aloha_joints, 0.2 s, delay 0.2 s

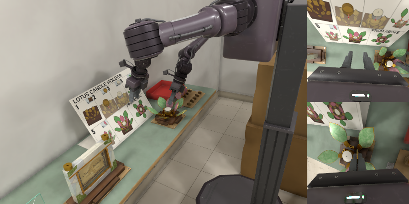R joints 60 31 -102 96 -33 -25 -57, 431 17 81, 23 41 -88, 28 -90 -34, 2. L joints 86 65 -102 116 -62 -24 -44, 480 259 222, 35 0 -94, 0 -100 0, 30. Torso joints 878. Base. Camera -143 982 713, 51 -71 -48, -84 -54 -9
[1.493, 1.128, -1.787, 2.021, -1.074, -0.420, -0.768, 0.28, 1.054, 0.539, -1.785, 1.679, -0.575, -0.439, -0.987, 0.02, 0.878, 0.000, 0.000, 0.000]

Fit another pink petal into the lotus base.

[1.493, 1.127, -1.787, 2.021, -1.074, -0.420, -0.769, 0.28, 1.055, 0.539, -1.784, 1.679, -0.575, -0.438, -0.987, 0.22, 0.878, 0.000, 0.000, 0.000]
